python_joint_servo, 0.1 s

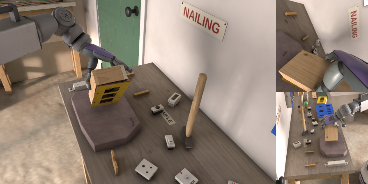R joints -29 89 114 -44 -75 29, 666 191 170, -8 -52 -85, 100 -8 -4, 92, tips 16 -11 122, 21 98 121, 5 95 124, -12 97 121, -30 118 85. Torso joints 685. Base. Camera 481 -378 601, 37 70 -62, 90 -44 3
arm.servo_j([-0.509, 1.551, 0.114, -0.761, -1.310, 0.500])
arm.gripper.move(0.092)
arm.move_thumb(0.016, -0.011, 0.122)
arm.move_index(0.021, 0.098, 0.121)
arm.move_middle(0.005, 0.095, 0.124)
arm.move_ring(-0.012, 0.097, 0.121)
arm.move_little(-0.030, 0.118, 0.085)
torso.move(0.685)
base.move(0.000, 0.000, 0.000)

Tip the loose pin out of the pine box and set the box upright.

arm.servo_j([-0.552, 1.523, 0.126, -0.897, -1.375, 0.475])
arm.gripper.move(0.077)
arm.move_thumb(0.013, 0.012, 0.123)
arm.move_index(0.020, 0.078, 0.123)
arm.move_middle(0.005, 0.080, 0.123)
arm.move_ring(-0.011, 0.095, 0.121)
